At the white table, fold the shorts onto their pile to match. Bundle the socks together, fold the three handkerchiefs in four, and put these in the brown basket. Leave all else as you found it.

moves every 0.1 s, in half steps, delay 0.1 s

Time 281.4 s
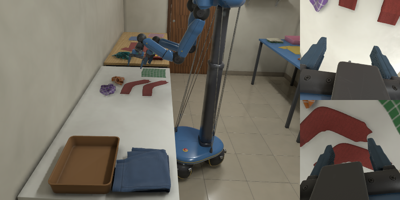C527 R497689814466594501550517585071e596649814 L473669737476597496597524495094e558642717

B503474500
B502478500
B502482500
B502484500
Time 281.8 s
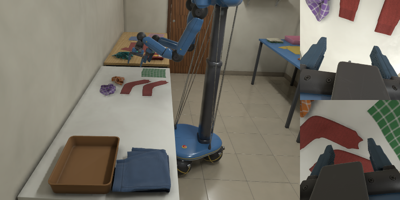C527 R497689826466594501550517585071e595649826 L473669749476597496597524495094e558642728

B501487500
B501491500
B501495500
hold
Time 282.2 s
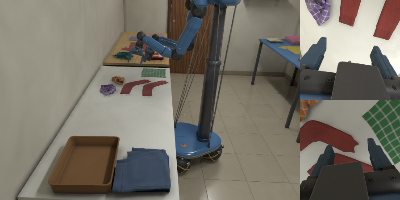C527 R496689832466594501550517585071e595649832 L472669754476597496597524495094e557642734

hold
hold
hold
hold
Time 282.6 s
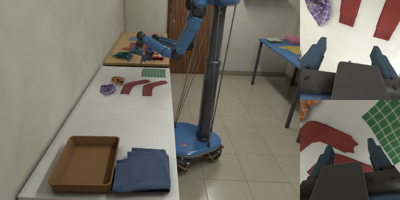C527 R496688832466594501550517585071e595649832 L472669755476597497597524495094e557642734

hold
hold
R500508500e500508500 L500508500e500508500
R500522500e500522500 L499522498e500522500
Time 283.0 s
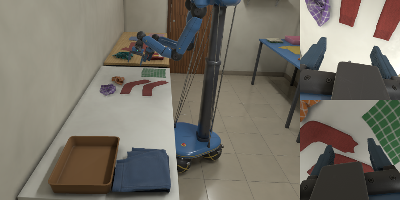C527 R496688832466594501550517585071e595649832 L472669755476597497597524495094e557642734

R500536500e500536500 L501536497e500536500
R500546500e502542499 L500546500e502542499
R500552500e502542499 L501552502e504544499
R500544500e502540499 L501546502e502542499
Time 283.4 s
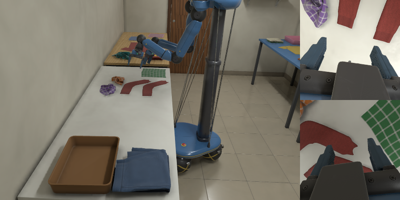C527 R496696832466594501550517585071e595656832 L472677754476597497597524495094e557649734

R500538500e500540500 L500538500e500540500
R502538499e500540500 L500536500e498540501
R502540499e500540500 L500540500e500540500
R500538500e500540500 L500538500e500540500
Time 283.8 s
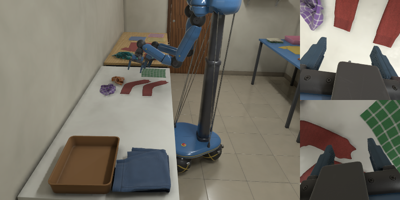C527 R496706832466594501550517585071e595665832 L472686755476597497597524495094e557658734

R500528500e498540501 L500528500e496538501
R500512500e496528499 L500514500e496526501
R500502500
hold
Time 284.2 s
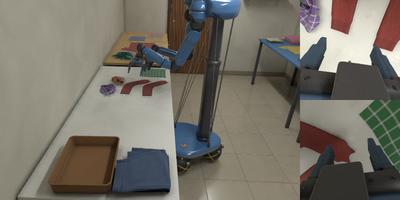C527 R496712832466594501550517585071e595673832 L472693755476597497597524495094e557666735

hold
hold
R501504496499504498497 L497506499502492499500
R500506494499506496500 L493512498501484497495
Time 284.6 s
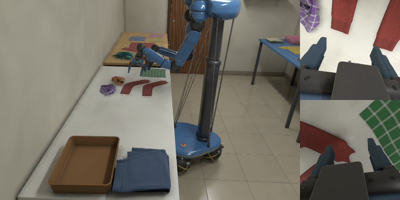C527 R496712832466594501550517585071e595673832 L472692755476597497597524495094e557666735

R499504492499506496500 L489514499503480497500
R499504492498508494500 L489514499504478499492
R501506489498508494500 L490514497504478499500
R501506489499508496496 L490516497503478497494
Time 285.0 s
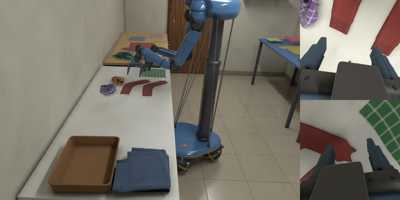C527 R496713830469595502555516582068e593673832 L470695754478597495597522509089e555665735

R501506491498510494500 L489516499503476497500
R501506491498510494500 L489516499503474497497
R501506489498510494500 L489518498503474497500
R500506487498510494497 L489518498504474499496
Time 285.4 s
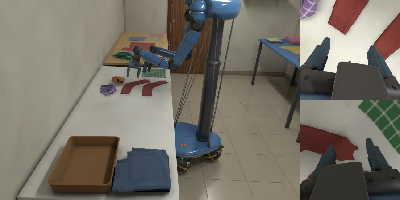C527 R496715828473596503561515578064e591673832 L468699754481598494594520528080e552664736

R500506487498510494500 L487520498504472499500
R502506487497510492500 L487520498505470496496
R502506487497512492500 L487520498505470496500
R502508487497512492496 L487522498505468496496
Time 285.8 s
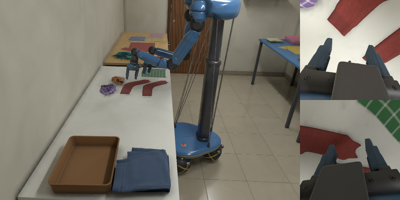C527 R496716825478597503568513572061e588672831 L465704754485599493586516548072e549662736

R502508487497512492500 L485522499505468496500
R502508487497512492500 L485522501503468497496
R500508487497512492500 L487522500503468497500
R502506487497512492496 L487520498506468498496
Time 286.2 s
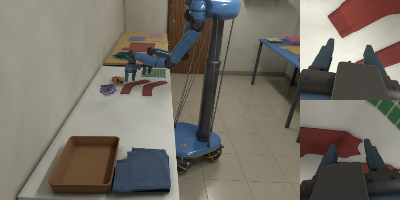C527 R497718822484599503575510565057e584672831 L462709753490599493572512568064e544660737

R502506487498510494500 L487520498506470498500
R500506487498510494500 L485520499505470496497
R500508487497510492500 L487520498503472497500
R500506487498510494497 L487518500504472499497
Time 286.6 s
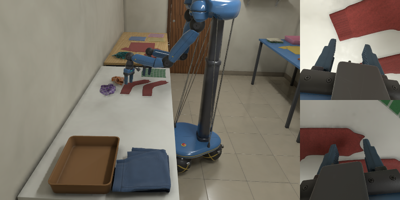C527 R497720820489599503581507559053e581672830 L459714753494600495554508584057e540657737

R502506489498510494500 L490518501505474496500
R502506489498510494500 L489516499503476497497
R501506489498510494500 L489516499504476499500
R501504489496508495497 L489514499504476499500
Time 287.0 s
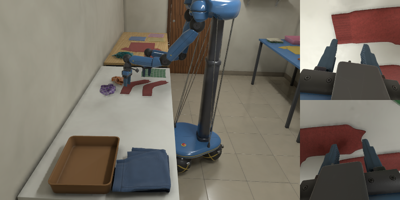C527 R497721817494600502585504552050e579671829 L456718753497600497536504593051e535653737

R501504489496508495500 L489514499503478497500
R501504491499508496500 L489514499503480497495
R499504492499508496500 L491512499504480499500
R499504492499506496500 L492510501502482499500
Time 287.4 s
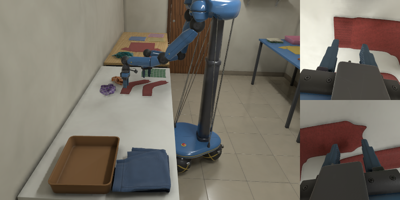C527 R497722815498600501589502546047e576671829 L453721753500600499519501598046e531650737

R502502495499504498500 L496506501502490499500
L500502500
L500500500500500500500
hold
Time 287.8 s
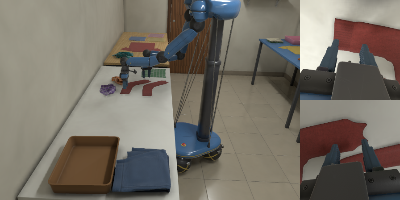C527 R497723814500600500590500543047e576671829 L452723753500600500511500599046e529648737

hold
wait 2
R499500498
hold
hold
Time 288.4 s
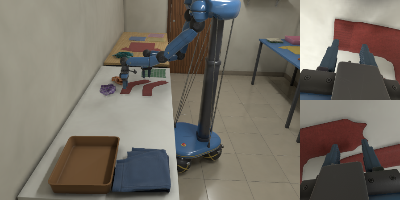C527 R497723813500600500590500543047e575671829 L452723753500600500511500599046e529648737

hold
R500508500 L502508499
R500516500 L502516499
R502524499 L500524500
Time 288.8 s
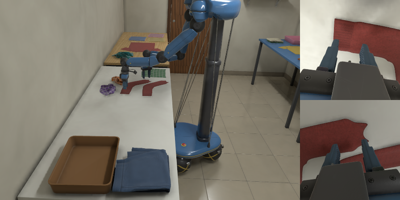C527 R497724813500600500590500543047e575671829 L453724753500600500511500599046e529648737

R502528499 L500528500
R500530500 L500530500
R500530500 L500528500
R500524500 L500524500
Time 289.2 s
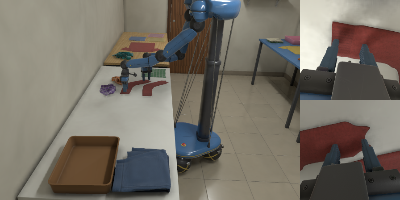C527 R497731813500600500590500543047e576671829 L452731753500600500511500599046e527646737

R500518500 L500520500
R500510500
R500504500500500500493 L500504500500500500494
L501504502
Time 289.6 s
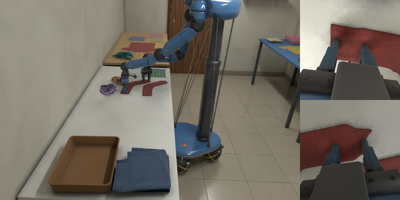C527 R497734813499600500590501543047e575671829 L452733753500600500511500599046e524643738

R497504499499500498490 L502504506500500500490
R495504498499500498490 L502504506
R495504498502500499490 L502504506500500500490
R495504498 L503504508500500500491
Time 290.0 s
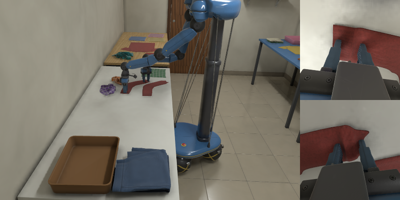C527 R496734813500600500590500543031e575671828 L452733754500600500511500599036e524643738

R495504498499500498496 L503504508499500498490
R495504498 L502504506499500498490
R495504498500500500494 L502504506
R493504498 L502504506
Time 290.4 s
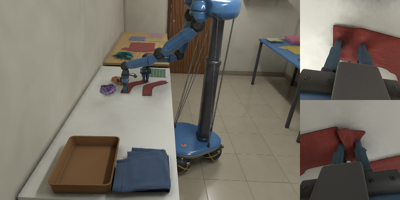C527 R495733812500600500590500543018e573670828 L452733755500600500511500599031e523642739

R495504498500500500494 L502504506502500499490
R495504498 L502504506502500499490
R495504498499500498497 L502504506500500500492
R495504498 L502504506
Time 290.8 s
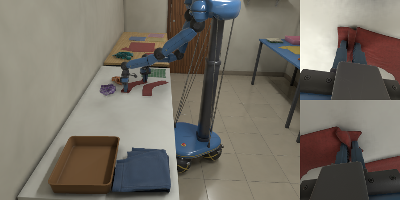C527 R494733812499600500590501543007e572670828 L453733756500600500511500599010e524642740

R496504499500500500495 L502504506
R495504498 L502504506
R495504498 L502504506
R496504499
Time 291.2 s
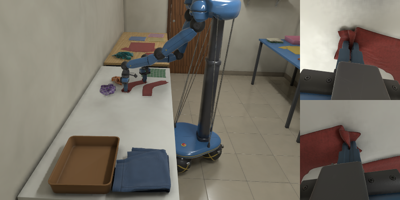C527 R493733811499600500590501543004e571670828 L453733757500600500511500599008e524642740

hold
L501504502
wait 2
R500492500503500503500 L503490501503500503500
R504478499506500506500 L504476501507500508500
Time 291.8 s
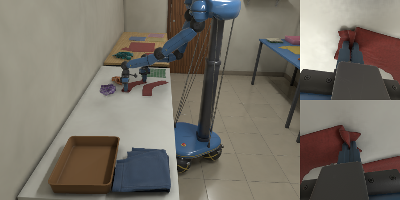C527 R493733811499600500590501543004e571670827 L453733758500600500511500599008e524642740

R506468498508500510500 L508468497508500510495
R508464499508500510500 L509462497508500510500
R508464499508500510500 L512460498508498512500
R508464497508500510500 L510462499508498512500
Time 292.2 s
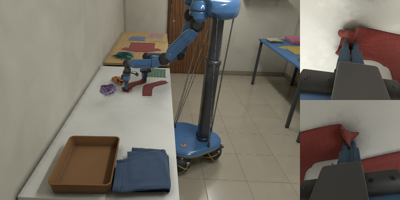C527 R494728811493600505590504543004e575671828 L454727758493600505511495599007e535653737

R510466499508500512500 L514466497508500512500
R513470500508500512500 L520470495508500510500
R525478498504498507500 L532480493504498507500
R534484495503496503500 L542488492
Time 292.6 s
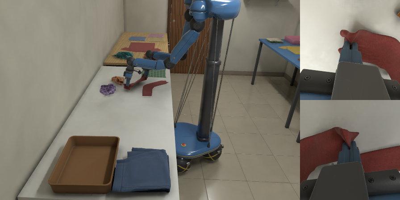C527 R496720811484598511589509544004e581672828 L457719757484598511511490599004e545660734

R542492494501496502500 L550496491500496500500
R549498494500496500500 L552498491
R551500493500496500500 L554500490499496498500
R551500493500496500500 L553500488499496498500
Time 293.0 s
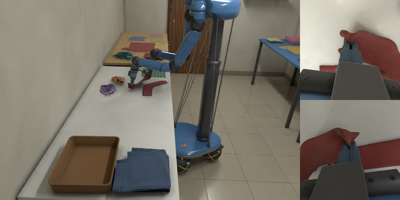C527 R505718809482598511588510546004e589672831 L467718755482598512509490599004e556666731

R551500493499496498500 L553500488500496500500
R551500493501496497500 L554502490502496499500
R549502494502494499500 L552502491502496499500
R545506495 L549502489500496500500
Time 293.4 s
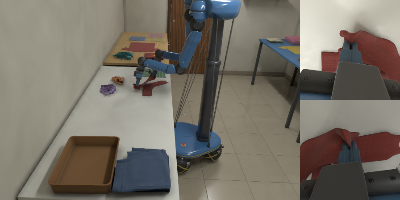C527 R516718808483598511587510549004e598672834 L479718753482598511506489599004e567670729

R540510495497498497500 L545508491499496496500
R539516495496498493500 L542516494498498494500
R533522497496498493500 L536522494496498493500
R528524497495500491500 L532526495495500491500
